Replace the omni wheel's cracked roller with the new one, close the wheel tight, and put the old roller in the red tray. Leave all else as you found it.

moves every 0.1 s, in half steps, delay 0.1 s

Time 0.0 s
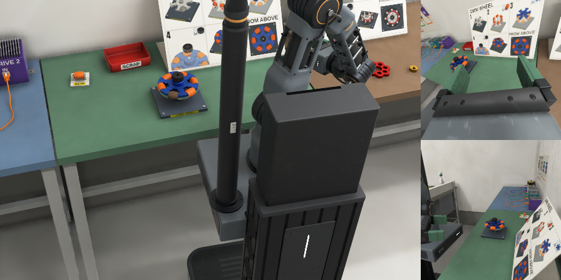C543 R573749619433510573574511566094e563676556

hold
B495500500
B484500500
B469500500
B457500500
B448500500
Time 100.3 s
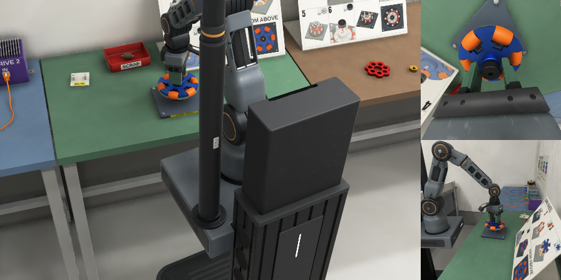C543 R482783624501600499501499400041e514680566

R500500500500384500500
R500500500500386500500
R500500500500384500500
R500500500500384500500
R500500500498384501500
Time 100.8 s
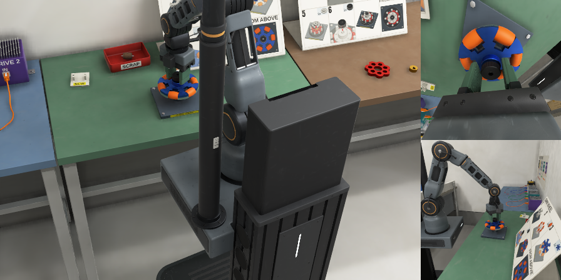C543 R482783624501600500590499457041e514680566

R500500500498388501500
R500500500500404500500
R500500500500426500460
R500500500500460500500
hold
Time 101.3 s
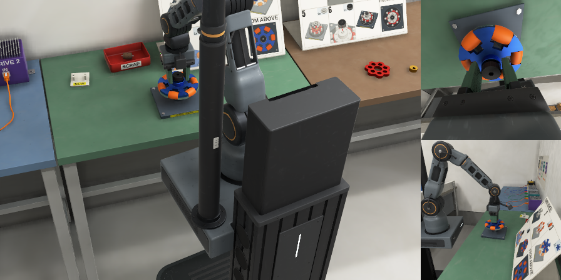C543 R482783624501600499595499532039e514680566

hold
R500500500500500500500
hold
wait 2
R500500500500528500500
R500500500500560500500
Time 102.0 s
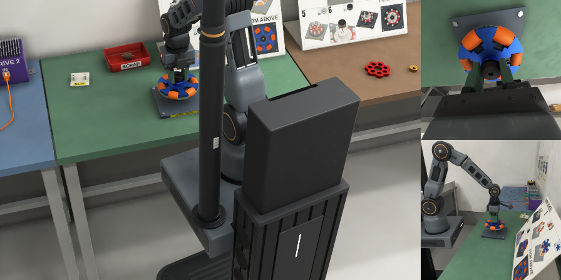C543 R482783624501600499595499530033e514680566

R500500500500584500500
R500500500500600500500
R500500500500608500500
R500500500502612499500
R500500500502610499500
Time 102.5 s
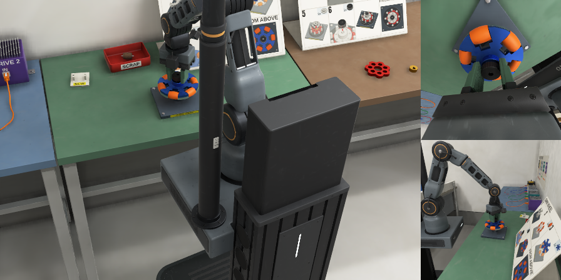C543 R482783624501600499583499444033e514680566

R500500500502608499500
R500500500500610500500
R500500500500610500500
R500500500502610499500
R500500500502610499500
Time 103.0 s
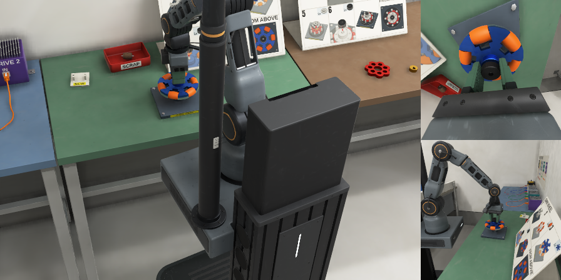C543 R482783624501600499493499400033e514680566

R500500500500608500500
R500500500500610500500
R500500500500610500500
R500500500499610498500
R500500500499610498500
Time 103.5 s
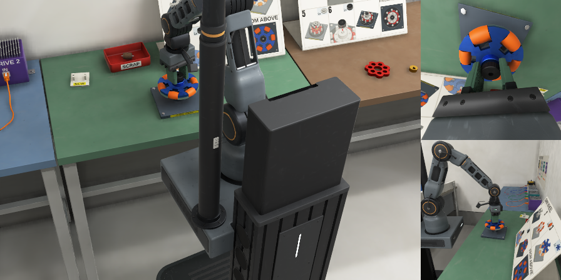C543 R482783624500600499410500457033e514680566

R500500500502608499500
R500500500502610499500
R500500500499610498500
R500500500499610498500
R500500500499608498500
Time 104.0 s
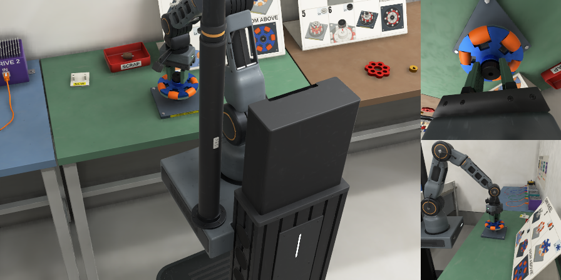C543 R482783624500600500418501557033e514680566

R500500500499596498500
R500500500499584498500
R500500500499574498500
R500500500500568500500
R500500500500564500500
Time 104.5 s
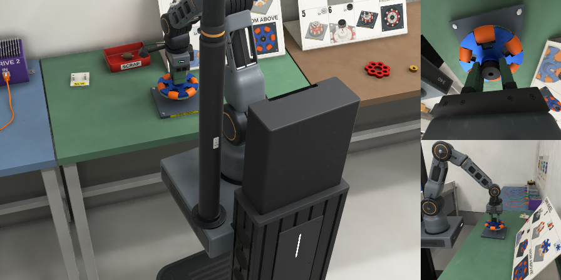C543 R482783624501600499485501599032e514680566

R500500500500564500500
R500500500500560500500
R500500500500554500500
R502500499500546500500
R502500499500534500500
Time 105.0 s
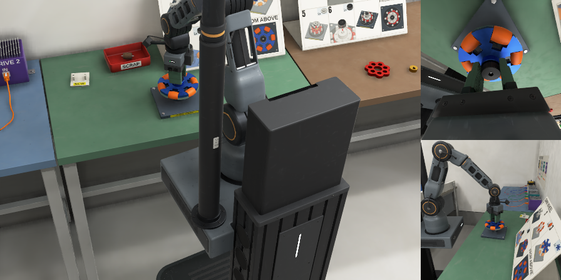C543 R482783624501600499535500594033e514680566

R500500500500520500500
hold
hold
R500500500500502500527
hold
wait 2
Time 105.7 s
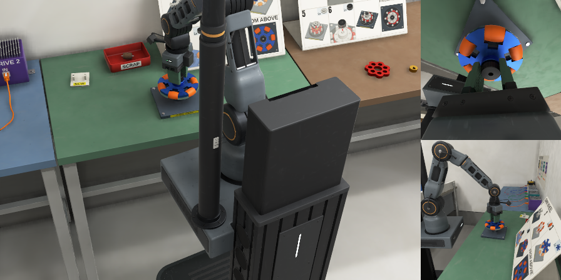C543 R482783624501600499546500589033e514680566

hold
hold
hold
hold
R500498500
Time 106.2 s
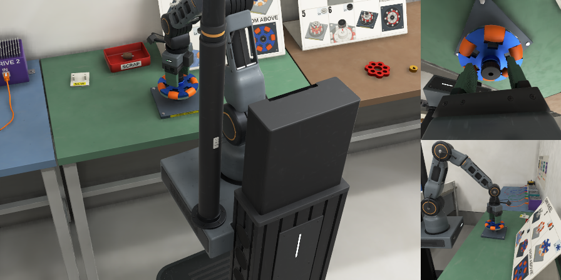C543 R482783624501600499547500588060e514680566

R500486500
R500470500500498500500
R501448497504494503500
R503430494509484504500
R509424483520464507500
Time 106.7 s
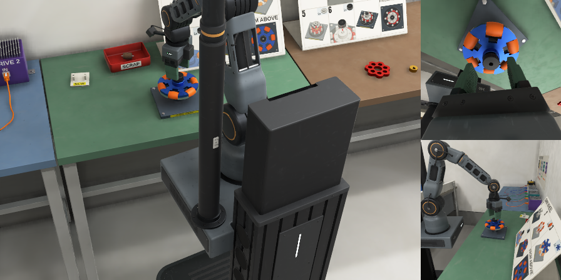C543 R482772623499600503541498591060e518677558

R514426476532444512500
R517434472540434510500
R517446472544434505500
R515456473544440501500
R514464476540448498500
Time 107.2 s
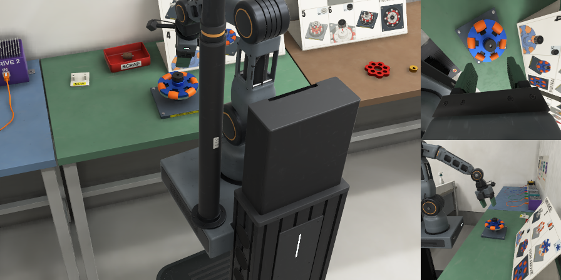C543 R486755616482592534487464592060e534676531

R509474483529462498500
R507486492517478497500
R503494496508490498500
hold
hold
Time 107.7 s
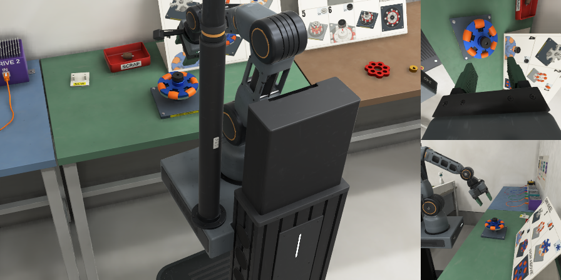C543 R488751613475587544468450581060e539678522

hold
hold
hold
hold
hold
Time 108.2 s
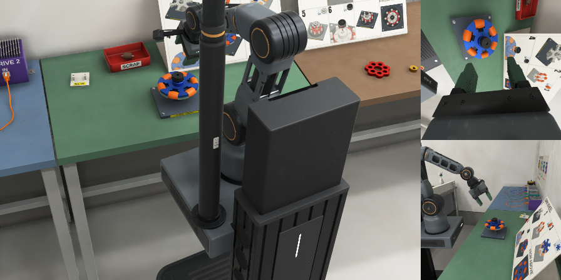C543 R488751613476587543468451581060e539678522

hold
hold
hold
hold
hold
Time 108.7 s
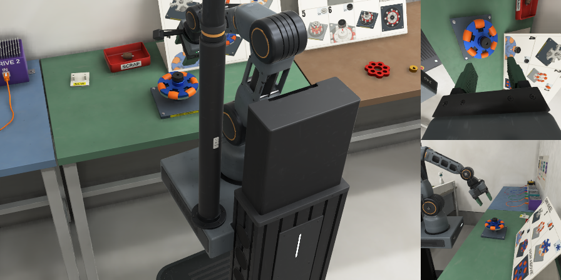C543 R488751613476587543468451581060e539678522

done
